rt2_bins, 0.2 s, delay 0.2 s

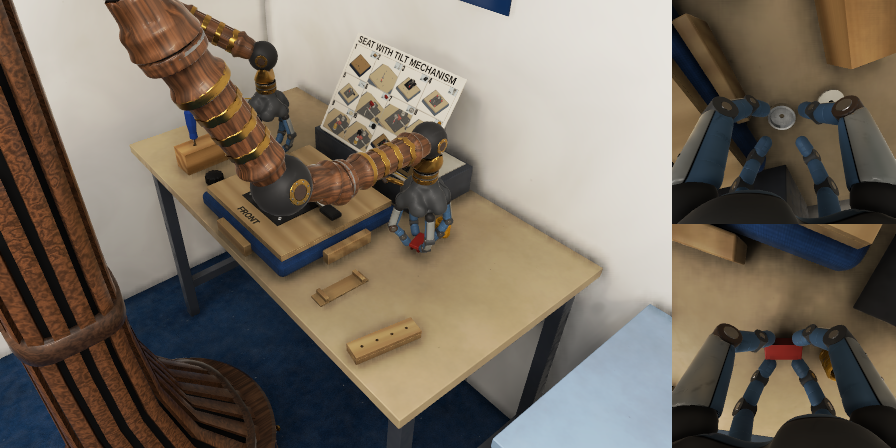R 675 -252 833, 0 0 -100, 89 -46 0, 43, tips 0 -31 178, 30 -1 178, -1 31 178, -31 0 178. L 618 337 853, 0 0 -100, -43 90 0, 62, tips 0 41 179, 41 1 179, 0 -41 179, -40 0 179. Base. Camera -158 -1012 1772, 47 62 -62, 79 -61 -2

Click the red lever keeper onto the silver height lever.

0 116 153 150 128 128 155 219 128 128 128 128 128 128 128 128 128 128 128 128 128 128 128 128 128 128 175 128 128 128 128 128 128 128 128 128 128 128 128 128 128 128
